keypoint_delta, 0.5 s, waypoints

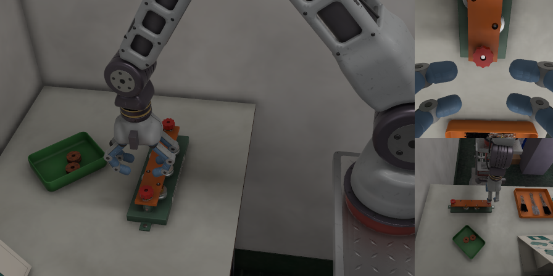R -145 824 824, 0 100 0, 100 0 -10, 44, tips 18 -30 130, 18 30 130, -18 30 131, -18 -30 130. Base. Camera 972, -1 67 74, 100 2 0

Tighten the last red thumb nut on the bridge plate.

R500466500505499499496499499t500500500i500501500m500500500r500499500 B500500500
